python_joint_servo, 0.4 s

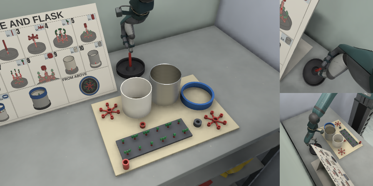R joints -9 75 51 29 18, 766 136 100, -21 16 -96, 97 -10 -23, 11, tips 15 19 124, 21 43 117, 5 46 118. Torso joints 817. Base. Camera 131 447 573, 61 -34 -72, -50 -87 -1
arm.servo_j([-0.155, 1.303, 0.898, 0.512, 0.322])
arm.gripper.move(0.011)
arm.move_thumb(0.015, 0.019, 0.124)
arm.move_index(0.021, 0.043, 0.117)
arm.move_middle(0.005, 0.046, 0.118)
torso.move(0.817)
base.move(0.000, 0.000, 0.000)

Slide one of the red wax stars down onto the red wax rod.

arm.servo_j([-0.155, 1.283, 0.909, 0.521, 0.322])
arm.move_thumb(0.016, 0.018, 0.124)
base.move(0.000, 0.000, 0.001)
